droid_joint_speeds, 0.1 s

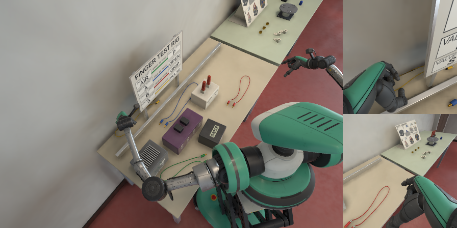R joints 46 82 -26 101 -90 58 -125, 553 -372 246, 17 60 -78, 90 -42 -13, 72, tips 15 -12 123, 16 105 124, 6 44 74, -10 40 67, -22 39 60. L joints -23 79 39 88 -101 56 -143, 497 580 158, 20 -32 -93, -79 -61 4, 11, tips 18 -28 107, 18 -65 108, 7 -43 75, -10 -40 66, -21 -39 60. Torso joints 233. Base. Camera -164 454 1185, 53 -9 -85, -24 -97 -5

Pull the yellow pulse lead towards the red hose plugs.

[0.00, 0.00, 0.00, 0.00, 0.01, 0.00, -0.01, 0.25, 0.000, 0.000, 0.000, 0.000, 0.000, 0.000, 0.000, 0.000, 0.000, 0.000, 0.000, 0.000, 0.000, 0.000, 0.000, -0.08, 0.26, -0.55, -0.33, 0.16, -0.51, -0.04, 0.88, 0.000, 0.000, 0.000, 0.000, 0.000, 0.000, 0.000, 0.000, 0.000, 0.000, 0.000, 0.000, 0.000, 0.000, 0.000, 0.000, 0.000, 0.000, 0.00]
